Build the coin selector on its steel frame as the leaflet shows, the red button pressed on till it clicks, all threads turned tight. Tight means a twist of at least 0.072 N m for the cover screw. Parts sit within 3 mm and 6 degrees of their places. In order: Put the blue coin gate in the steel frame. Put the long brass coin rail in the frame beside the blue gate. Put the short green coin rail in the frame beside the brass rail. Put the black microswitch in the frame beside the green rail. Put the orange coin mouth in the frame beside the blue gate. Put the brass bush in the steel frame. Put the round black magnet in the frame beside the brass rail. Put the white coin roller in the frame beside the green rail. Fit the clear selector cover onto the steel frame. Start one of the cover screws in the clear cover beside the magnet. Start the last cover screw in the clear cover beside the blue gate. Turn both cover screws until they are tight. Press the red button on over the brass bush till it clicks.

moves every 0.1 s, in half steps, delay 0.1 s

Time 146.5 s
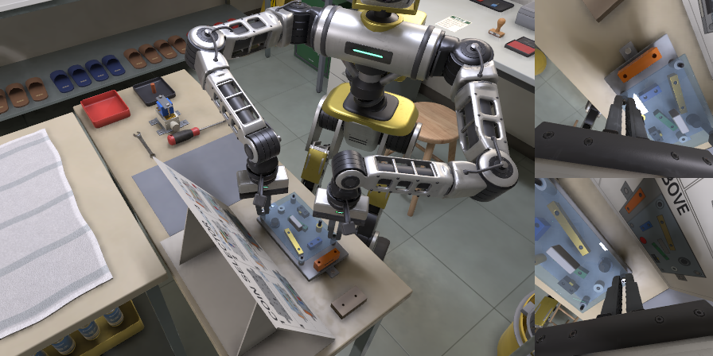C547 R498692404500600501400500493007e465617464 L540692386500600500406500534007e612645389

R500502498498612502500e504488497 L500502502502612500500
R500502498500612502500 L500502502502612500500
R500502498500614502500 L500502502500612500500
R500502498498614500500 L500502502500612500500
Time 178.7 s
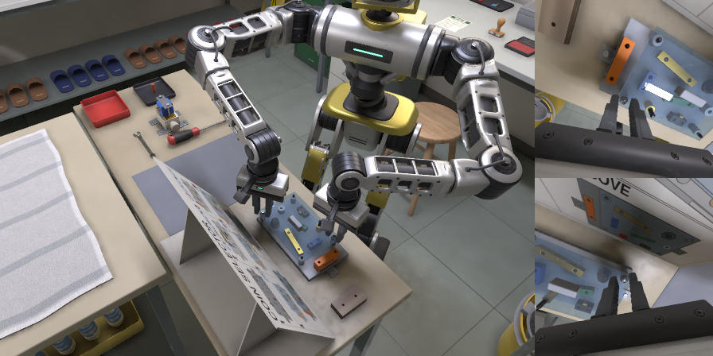C547 R498693404499600500402499521018e465617464 L540693386500600500419500558018e612643388

R500500500502390500500 L500502500500390498500
R498500500502390500500 L500500500500390500500
R500500500500396500500e500498500 L500500500500394500500
R500500500500424498500 L500500500500424500500
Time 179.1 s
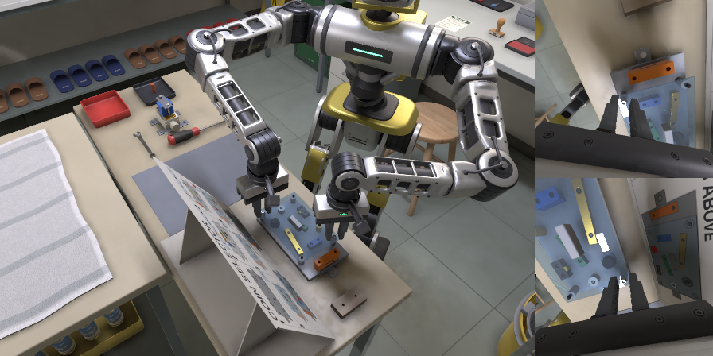C547 R498693404500600501424500435018e464618464 L540693386500600500404500471018e612646389

R502500500500456498482 L500500500500456500482
R500500500500478500500 L500500500500478500500
hold
R500500500500498500500 L500500500500498500500
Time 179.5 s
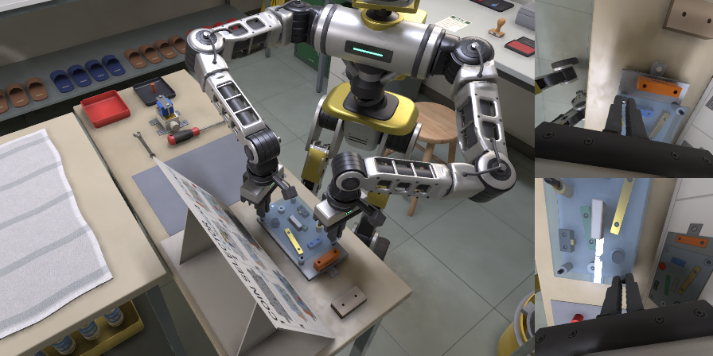C547 R498693404500600500447500415008e464618464 L540693386500600500418500443007e612647390

hold
hold
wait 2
R500500500500546500500 L500500500500546500500
R500500500500592502500 L500500500500594500500
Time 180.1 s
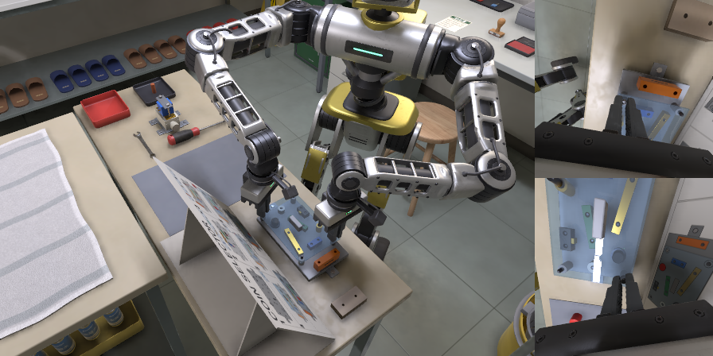C547 R498693404500600500444500417008e464618464 L540693386500600500416500446007e612646389

R500500500500612502500 L500500500500612500500
R500498500500612502500 L500500500500612500500
R500498500498612500500e502488500 L500500500500612500500
R500498500498612500500 L500500500500612500500
